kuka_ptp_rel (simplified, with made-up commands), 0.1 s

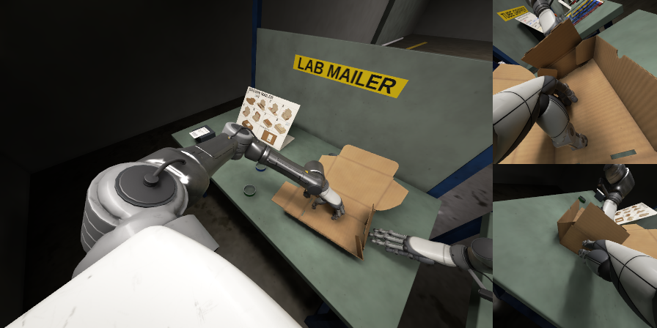R joints 57 55 -76 87 110 -47 -63, 618 -241 896, 1 -3 -100, 1 100 -3, 37, tips 30 105 101, 29 153 108, 5 164 112, -19 156 105. L joints 59 38 -85 89 77 -31 -15, 627 48 868, 1 0 -100, -26 97 0, 72, tips 11 -6 134, 25 -93 135, 5 -95 135, -12 -97 131. Torso joints 866. Base. Camera 112 54 1566, 51 48 -72, 69 -73 0

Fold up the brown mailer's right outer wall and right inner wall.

R: PTP_REL {A1 0.21, A2 1.28, A3 0.10, A4 -1.26, A5 2.23, A6 -1.24, A7 -2.77}
R: GRIP(40.6)
R: SET_middle({middle_x 0.1, middle_y 1.1, middle_z -1.6})
L: GRIP(71.3)
